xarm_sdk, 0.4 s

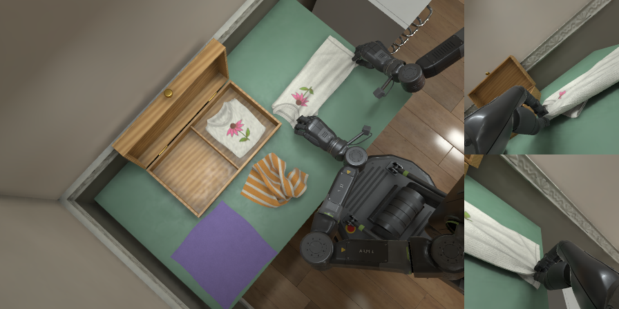R 558 -181 810, 35 -7 -93, 92 -16 36, 0, tips 16 38 125, 22 51 126, 5 51 127, -12 47 122, -28 49 109. L 554 116 809, 58 0 -82, -82 0 -58, 0, tips 16 -37 126, 22 -52 126, 8 -52 126, -12 -47 122, -27 -49 109. Base. Camera 529 511 2115, 10 -12 -99, -75 -66 0
right.set_servo_cartesian([557.7, -180.9, 809.8, 159.1, 0.6, 80.1])
right.set_gripper_position(0)
right.move_thumb(15.6, 37.6, 125.3)
right.move_index(22.0, 51.2, 125.9)
right.move_middle(4.7, 50.8, 126.8)
right.move_ring(-12.5, 47.2, 122.1)
right.move_little(-27.5, 48.9, 109.3)
left.set_servo_cartesian([553.6, 116.1, 808.7, -144.7, 0.1, -90.0])
left.set_gripper_position(0)
left.move_thumb(15.8, -37.4, 125.5)
left.move_index(21.7, -51.9, 126.1)
left.move_middle(8.1, -52.1, 126.2)
left.move_ring(-12.5, -47.0, 122.0)
left.move_little(-27.2, -49.4, 109.5)
base.move(0.0, 0.0, 0.0)

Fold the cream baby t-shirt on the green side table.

right.set_servo_cartesian([556.4, -180.8, 808.4, 159.8, 0.4, 80.1])
right.move_thumb(17.6, 56.1, 116.3)
right.move_index(20.5, 46.7, 122.9)
right.move_middle(4.2, 51.3, 123.8)
right.move_ring(-13.5, 57.2, 122.6)
right.move_little(-29.0, 56.9, 110.3)
left.set_servo_cartesian([552.6, 116.7, 807.8, -144.7, 0.1, -90.0])
left.set_gripper_position(4)
left.move_thumb(17.3, -55.9, 115.5)
left.move_index(20.2, -45.4, 121.7)
left.move_middle(5.1, -51.6, 122.7)
left.move_ring(-13.5, -56.0, 122.5)
left.move_little(-29.2, -57.9, 110.5)
